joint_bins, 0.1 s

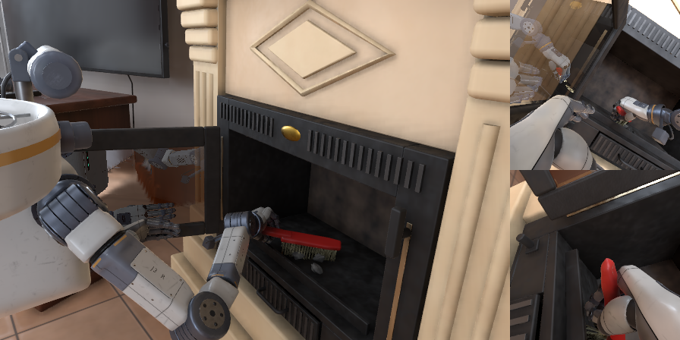R joints 34 37 -39 104 35 -43 -19, 561 -98 46, 63 -4 -78, 48 81 35, 0, tips 15 44 123, 21 51 125, 4 47 123, -12 46 120, -27 51 108. L joints -45 15 -13 132 -40 9 110, 313 37 54, 49 -85 -18, -85 -42 -31, 96, tips 15 12 123, 21 -106 124, 4 -106 125, -13 -107 122, -28 -104 102. Torso joints 22. Camera -77 -804 556, 61 73 -31, 78 -63 4

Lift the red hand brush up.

126 115 131 127 104 116 142 0 128 128 128 128 128 128 128 128 128 128 128 128 128 128 128 128 128 128 128 128 128 128 255 128 128 128 128 128 128 128 128 128 128 128 128 128 128 128 128
